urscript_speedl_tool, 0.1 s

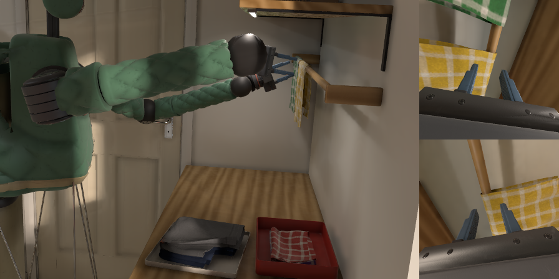R 311 152 1834, 99 13 -9, -13 99 1, 43. L 332 180 2030, 91 -40 -8, -39 -92 3, 43. Base. Camera 1529, 1 23 97, 100 -5 0

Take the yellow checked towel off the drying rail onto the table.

speedl(in_tool([0.001, 0.001, 0.074, 0.00, 0.00, 0.00]), a=5) # right
rq_move(156) # right
speedl(in_tool([0.003, -0.008, 0.091, -0.22, 0.02, 0.00]), a=5) # left
rq_move(156) # left
set_base([0.000, 0.000, 0.00])
